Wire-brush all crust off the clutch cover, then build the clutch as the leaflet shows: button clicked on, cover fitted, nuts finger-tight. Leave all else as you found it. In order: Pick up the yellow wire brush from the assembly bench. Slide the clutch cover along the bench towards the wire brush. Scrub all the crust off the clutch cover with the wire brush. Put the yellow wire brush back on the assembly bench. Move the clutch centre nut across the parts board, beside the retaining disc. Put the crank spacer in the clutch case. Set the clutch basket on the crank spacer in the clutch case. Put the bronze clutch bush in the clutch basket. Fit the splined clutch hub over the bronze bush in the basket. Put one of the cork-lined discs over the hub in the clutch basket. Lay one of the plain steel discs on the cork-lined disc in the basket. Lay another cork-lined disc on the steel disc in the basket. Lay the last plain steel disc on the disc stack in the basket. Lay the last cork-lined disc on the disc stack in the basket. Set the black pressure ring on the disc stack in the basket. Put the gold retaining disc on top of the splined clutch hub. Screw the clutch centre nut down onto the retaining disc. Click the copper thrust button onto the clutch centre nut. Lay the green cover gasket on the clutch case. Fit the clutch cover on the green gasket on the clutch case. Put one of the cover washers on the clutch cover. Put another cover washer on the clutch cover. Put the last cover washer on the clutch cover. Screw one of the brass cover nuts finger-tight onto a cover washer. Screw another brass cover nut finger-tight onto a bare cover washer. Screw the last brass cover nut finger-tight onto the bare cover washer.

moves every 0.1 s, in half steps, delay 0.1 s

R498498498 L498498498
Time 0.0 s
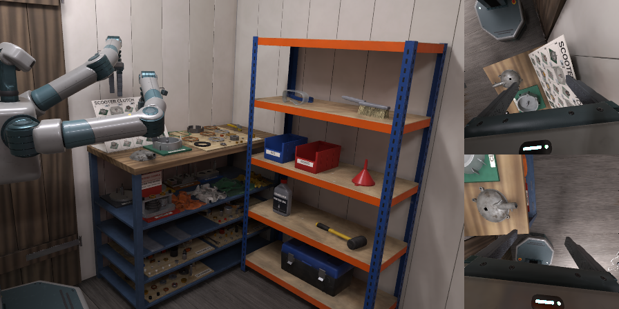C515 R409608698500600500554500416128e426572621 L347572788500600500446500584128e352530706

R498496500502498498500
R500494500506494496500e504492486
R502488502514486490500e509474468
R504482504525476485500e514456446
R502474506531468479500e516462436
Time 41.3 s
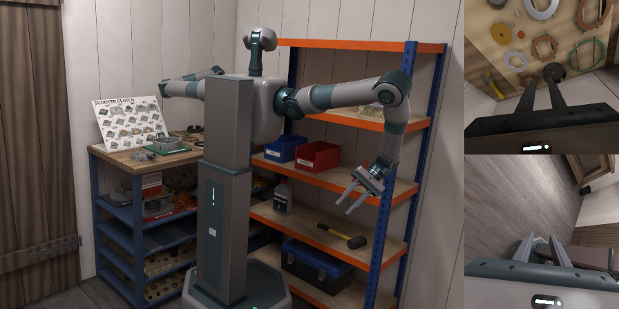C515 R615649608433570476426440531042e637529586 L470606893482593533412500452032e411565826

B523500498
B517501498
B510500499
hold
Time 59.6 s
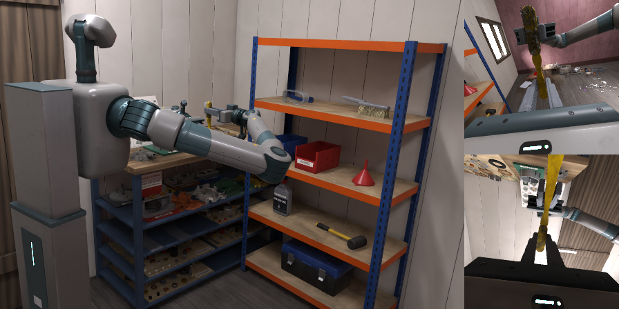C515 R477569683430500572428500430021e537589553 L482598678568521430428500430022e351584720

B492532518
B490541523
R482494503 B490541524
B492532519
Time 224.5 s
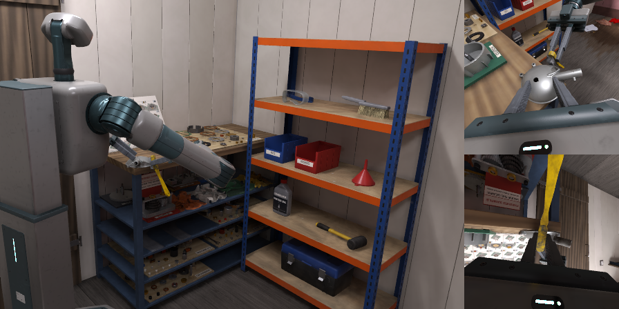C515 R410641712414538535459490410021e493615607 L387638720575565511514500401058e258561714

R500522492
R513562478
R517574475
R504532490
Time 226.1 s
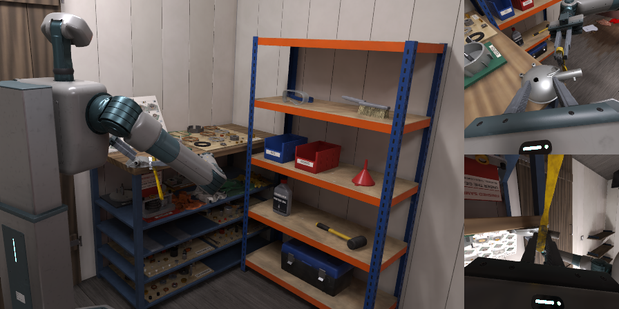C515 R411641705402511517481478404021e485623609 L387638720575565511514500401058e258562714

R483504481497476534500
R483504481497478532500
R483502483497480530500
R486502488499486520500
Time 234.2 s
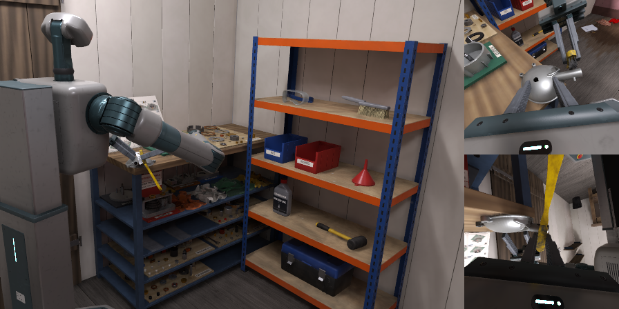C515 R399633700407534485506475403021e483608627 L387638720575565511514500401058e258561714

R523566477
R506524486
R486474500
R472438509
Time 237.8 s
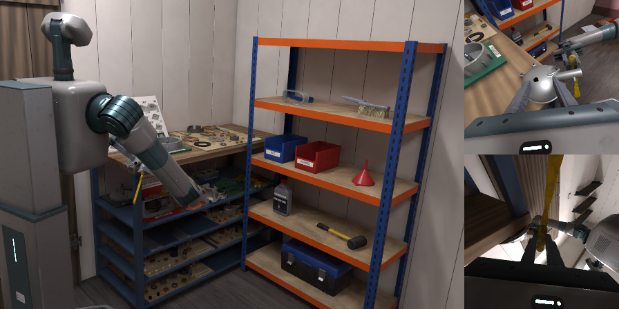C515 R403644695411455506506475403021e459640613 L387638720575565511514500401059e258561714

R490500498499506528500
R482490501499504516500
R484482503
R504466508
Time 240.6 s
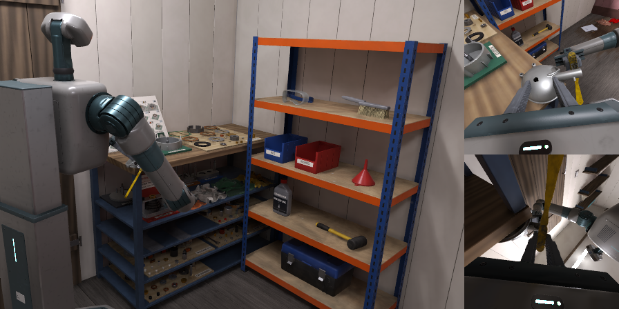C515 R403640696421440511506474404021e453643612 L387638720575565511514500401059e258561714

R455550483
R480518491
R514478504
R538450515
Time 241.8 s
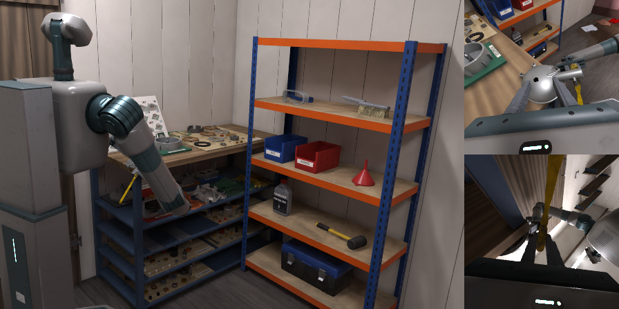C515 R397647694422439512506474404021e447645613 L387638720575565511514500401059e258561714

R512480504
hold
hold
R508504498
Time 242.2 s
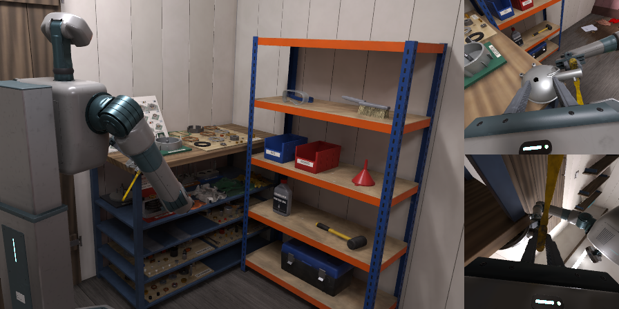C515 R400644695421440511506474404021e450645613 L387638720575565511514500401059e258561714

R520512497
R534522495498500496500
R540520497496500490500
R534504503491502478500
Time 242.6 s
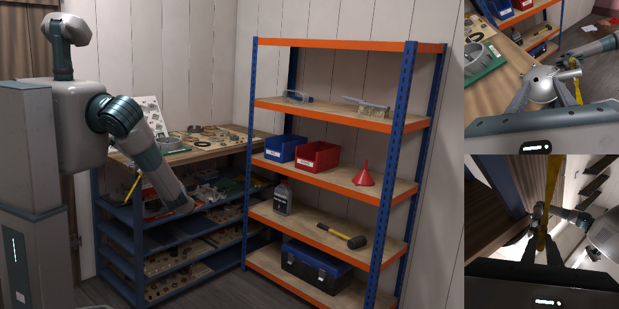C515 R403646695420441512506473404021e450644614 L387638720575565511514500401059e258561714

R522484509487504468500
R514470510483504459500
R512464510483506457500e604470443
R512464512481506457500
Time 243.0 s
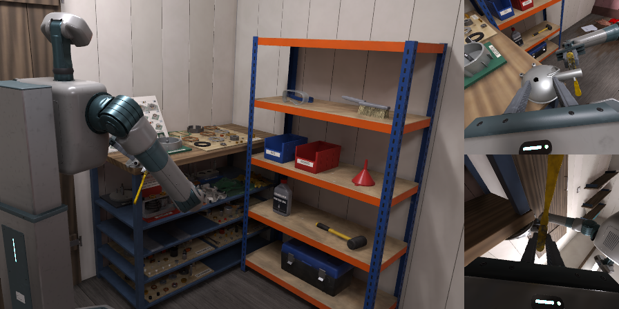C515 R407643697410459517498465406021e463642607 L387638720575565511514500401059e258561714

R512464512481506457500
R514464512481506457500
R514464512481506457500
R516464513481508457500
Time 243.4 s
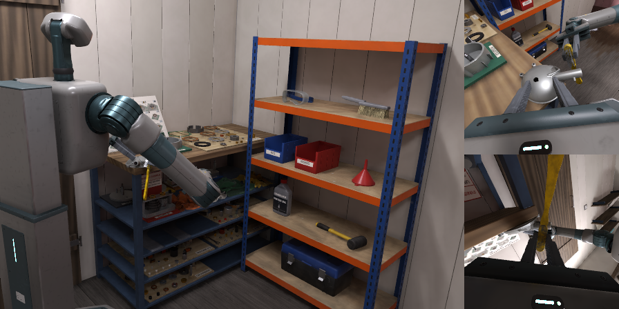C515 R409637699404487524484458411021e480633600 L387638720575565511514500401059e258561714

R518464513481508457500
R520464511483508457500
R520464511483508457500
R518466511483508457500
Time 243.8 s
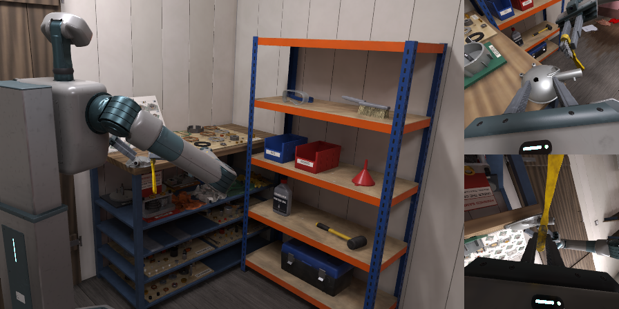C515 R412631701406517528467455417021e495618600 L387638720575565511514500401059e258561714

R516468513481508457500
R503476518481508457500
R491486524481510457500
R477496525483510457500
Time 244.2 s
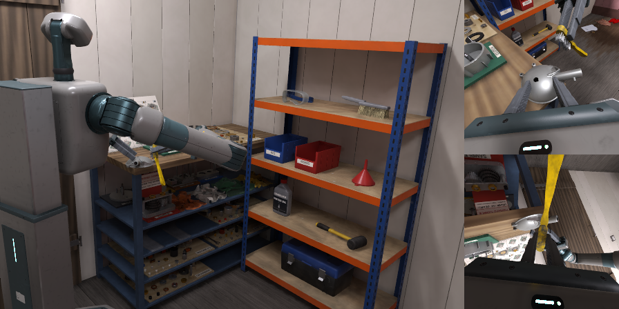C515 R413626704415544529451457424021e504598605 L387638720575565511514500401059e258561714

R473502527483510457500
R471502529483510457500e477394585
R471502529483512457500e463392593
R473506529483512457500
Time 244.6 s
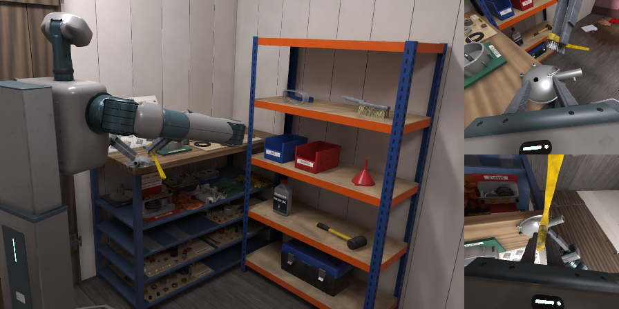C515 R408626709432568528436464432021e504579619 L387638720575565511514500401059e258561714

R475512527483514457500
R477518525485514458500
R479524523487512460500
R479530519489508470500
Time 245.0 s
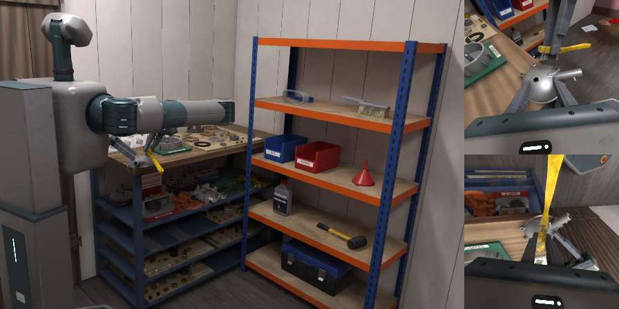C515 R403629714455586526423477441021e494563635 L387638720575565511514500401059e258561714

R483534515493506480500
R488532510
R494524508
R508516508
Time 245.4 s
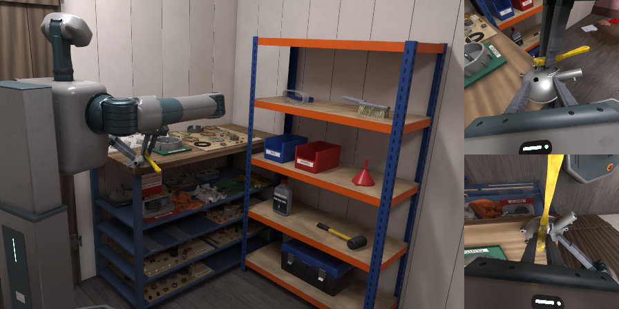C515 R400634717467591523418485444021e484558644 L387638720575565511514500401059e258561714

R518514513
R510512504
R492510492
R475506477
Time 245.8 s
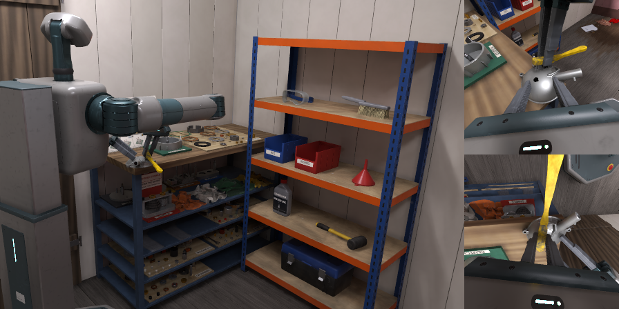C515 R402635718466591523418484444021e484560644 L387638720575565511514500401059e258561714

R469506473
R484508487
R506510504
R523514517
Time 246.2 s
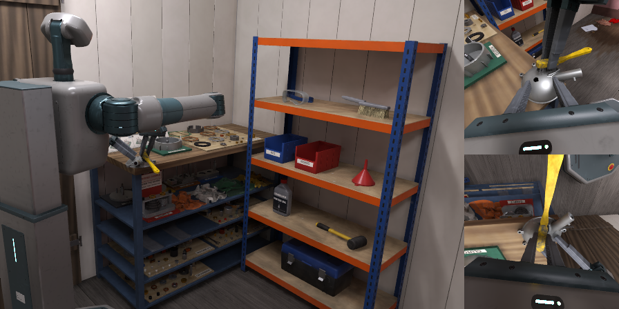C515 R399635716468592524418485444021e483558645 L387638720575565511514500401059e258561714

R529514523
R512512510e498500502
R490508494e496496504
R473504481
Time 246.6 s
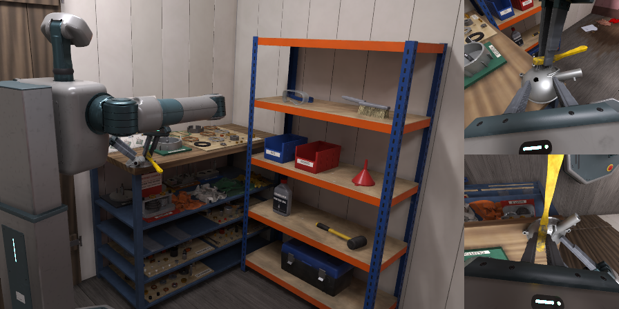C515 R402635718466591523419484444021e484560644 L387638720575565511514500401059e258561714

R467504475
R482506489
R506510506
R521512519
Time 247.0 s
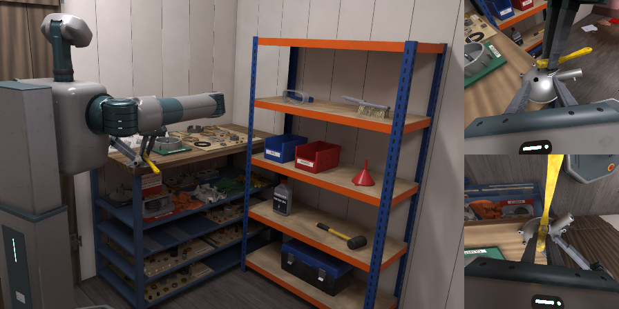C515 R399635715468592524418485444021e483558645 L387638720575565511514500401059e258561714

R529514523
R512512508
R490508494
R473504481
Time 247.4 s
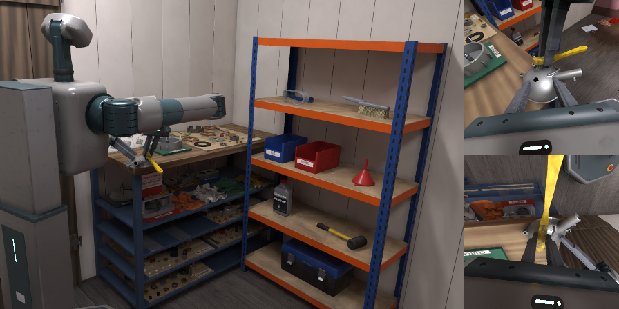C515 R402635718467591523418484444021e484559644 L387638720575565511514500401059e258561714

R467504475
R484506489
R506510506
R521512519
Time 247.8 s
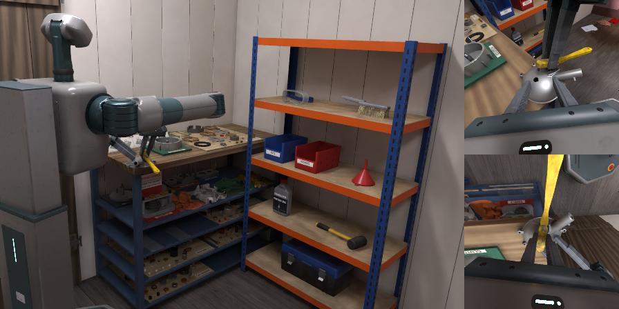C515 R399635715467592524418485444021e484558644 L387638720575565511514500401059e258561714

R527514523
R512512508
R492508494
R484506489
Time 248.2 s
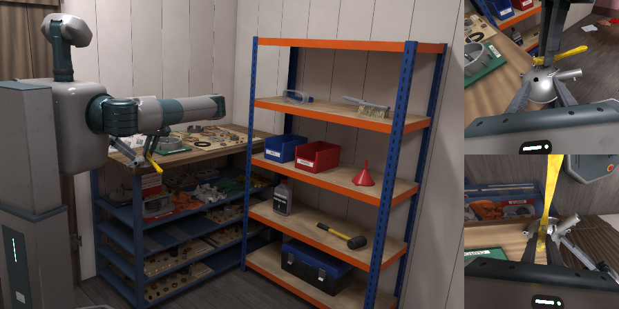C515 R402635718466591523419484444021e484560644 L387638720575565511514500401059e258561714

hold
hold
hold
R484508489
R477506483
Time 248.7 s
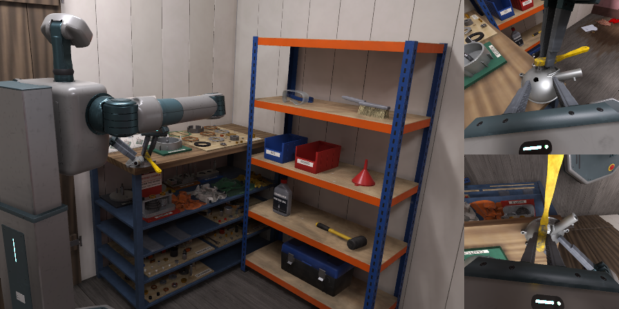C515 R401635717467592524418485444021e484559644 L387638720575565511514500401059e258561714

R486508492
R506510506
R521512517e502508498
R527514523
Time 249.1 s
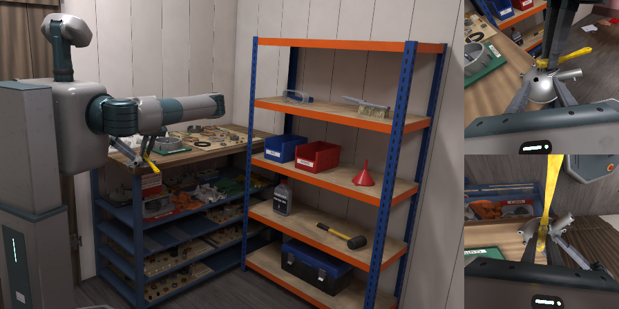C515 R399635716467592523418485444021e484559644 L387638720575565511514500401059e258562714

R512512508
R490508492
R475506481
R467504477
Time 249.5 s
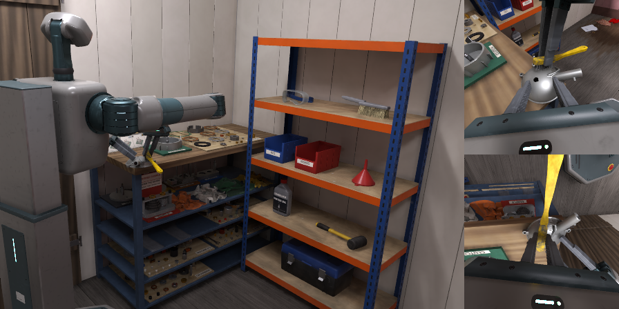C515 R402635718467591524418485444021e484558644 L387638720575565511514500401059e258561714

R484506489
R506510506
R521514519
R527514523
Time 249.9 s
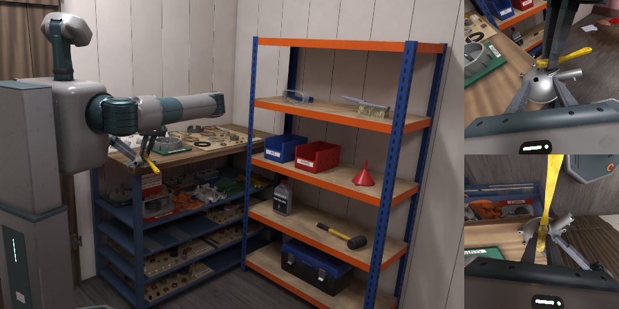C515 R399635716467592523418485444021e483558645 L387638720575565511514500401059e258561714

R512512508
R490508494
R473504481
R467504475
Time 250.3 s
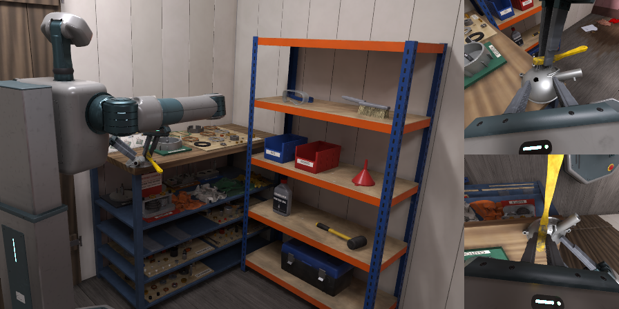C515 R402635718467591524418485444021e484559644 L387638720575565511514500401059e258561714

R484508489
R506510506
R521512519
R529514523
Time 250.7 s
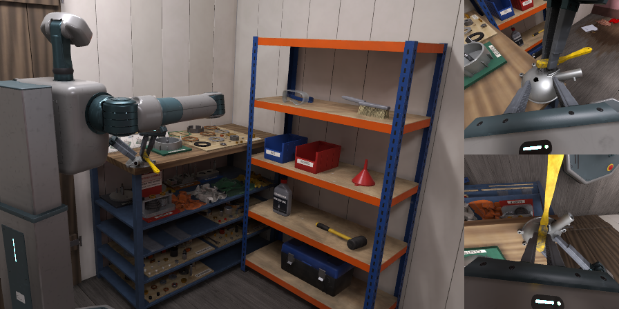C515 R399635716467592523418485444021e483558645 L387638720575565511514500401059e258561714

R512512508
R490508492
R473504481
R467504477
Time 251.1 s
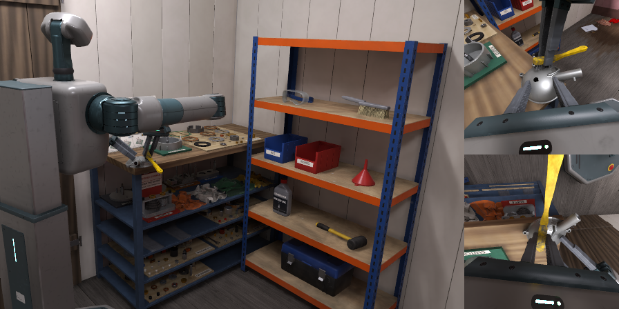C515 R402635718467591524418485444021e484559644 L387638720575565511514500401059e258561714

R484506489
R506510506e498504502
R521514519
R529514523
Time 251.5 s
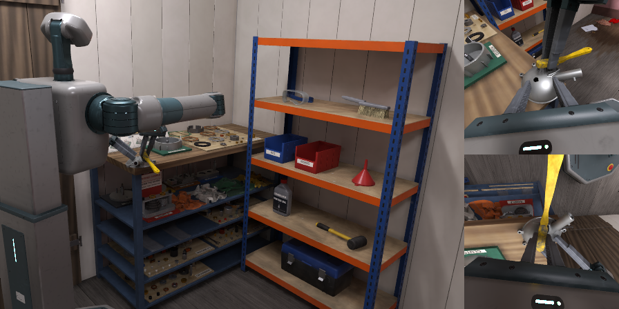C515 R399635716467592523418485444021e484558645 L387638720575565511514500401059e258561714

R512512508
R490508494
R473504481
R467504477
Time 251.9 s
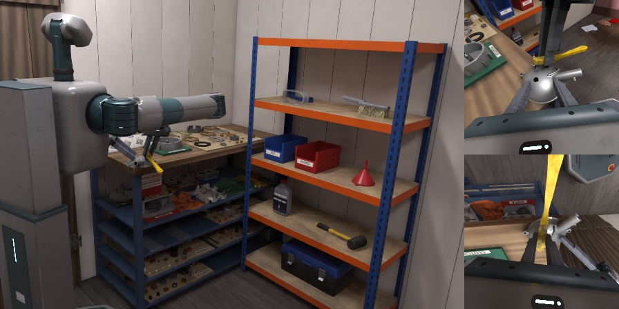C515 R402635718467591524418485444021e484558644 L387638720575565511514500401059e258561714

R482506489
R506510506
R521514517
R529514523
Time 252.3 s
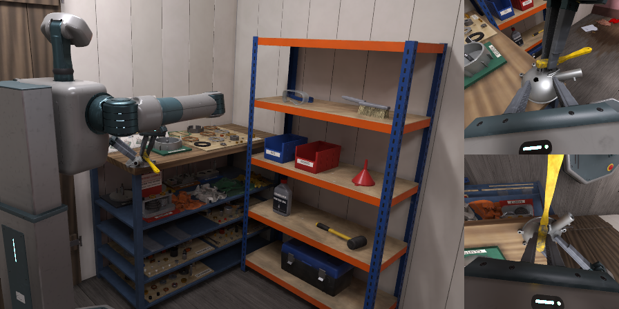C515 R399635716467592523418485444021e483558645 L387638720575565511514500401059e258561714

R512512508
R490508494
R473504481
R465504475
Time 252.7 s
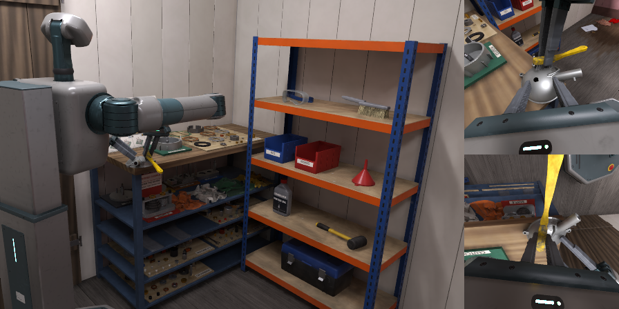C515 R402635718467591524418485444021e484559644 L387638720575565511514500401059e258561714

R482506489
R506510506
R523514519
R529514523
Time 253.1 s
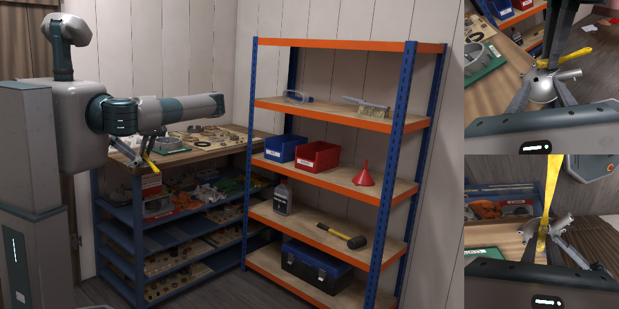C515 R399635716467592523418485444021e483558645 L387638720575565511514500401059e258561714

R512512508
R488508494
R473504481
R465504477
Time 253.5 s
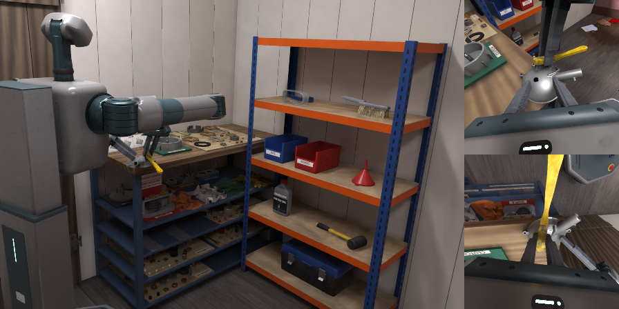C515 R402635718467591524418485444021e484559644 L387638720575565511514500401059e258561714

R484508489e496496504
R506510506e500502500
R521514517e502512498
R529514523
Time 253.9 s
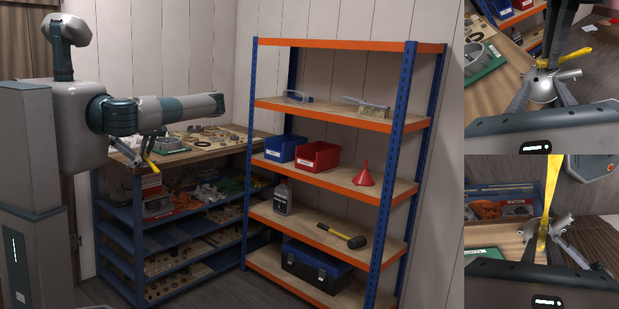C515 R399635716467591523418485444021e483557645 L387638720575565511514500401059e258561714

R512512508
R490508492
R473504479
R467504477
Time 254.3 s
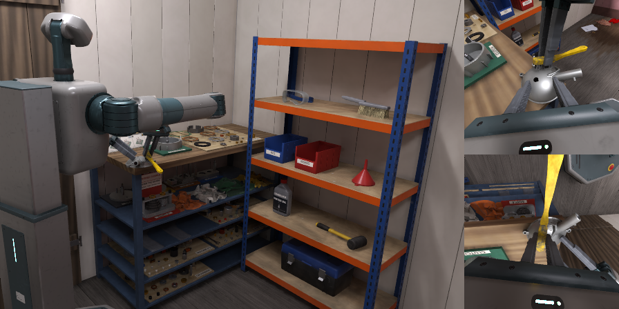C515 R402635718467591524418485444021e484558644 L387638720575565511514500401059e258561714

R484506489
R504510504
R512512508
hold
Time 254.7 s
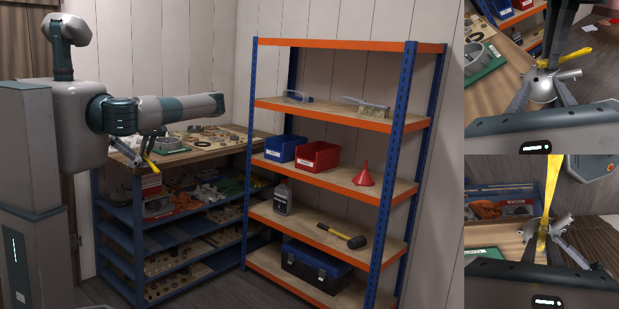C515 R399635716467591523418485444021e483557645 L387638720575565511514500401059e258561714

R504510504
hold
hold
R488508494
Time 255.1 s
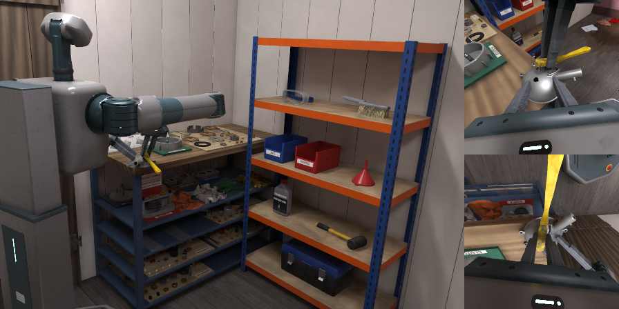C515 R400635716466591523419484444021e484558644 L387638720575565511514500401059e258561714

R480506485
R486506492
R502510502
R518512515
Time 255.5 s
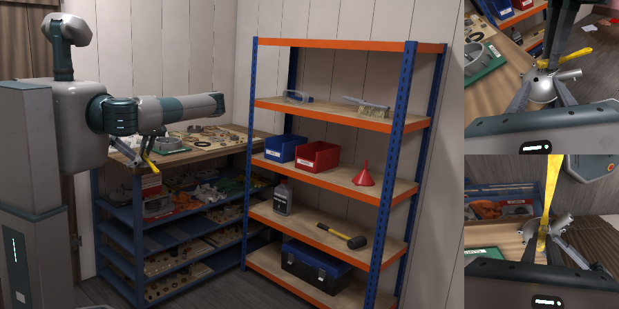C515 R398635715468592524418486444021e483557645 L387638720575565511514500401059e258561714

R523512519
R510510508
R490508494
R477504483
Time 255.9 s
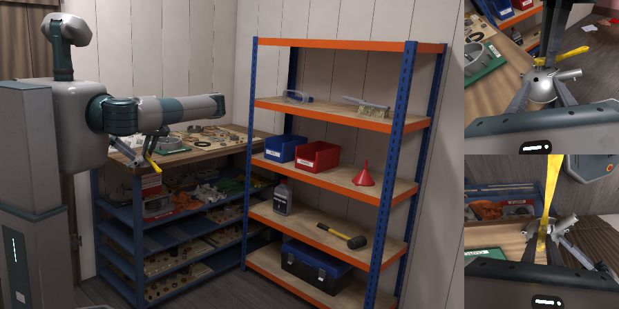C515 R401635717467591523418484444021e484558644 L387638720575565511514500401059e258561714

R471504479
R486506492
R506510504
R518512515
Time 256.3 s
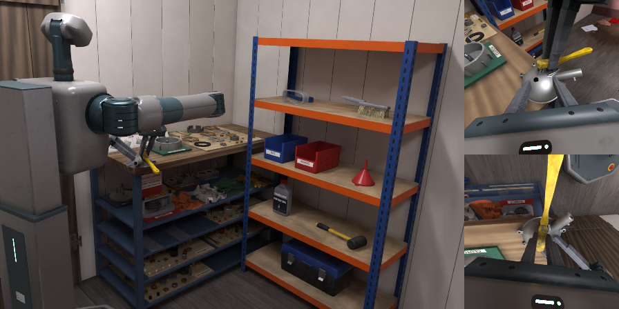C515 R398635715468592524418486444021e483557645 L387638720575565511514500401059e258561714

R523512519
R510510508
R492508494
R479506483
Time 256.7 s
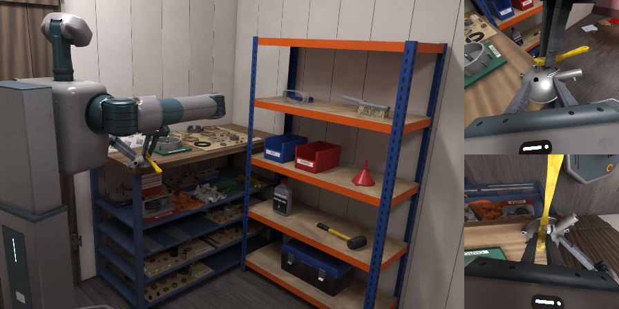C515 R401635717467591523418484444021e484559644 L387638720575565511514500401059e258561714

R471504479
R486506492
R504508504
R518512515e502508498
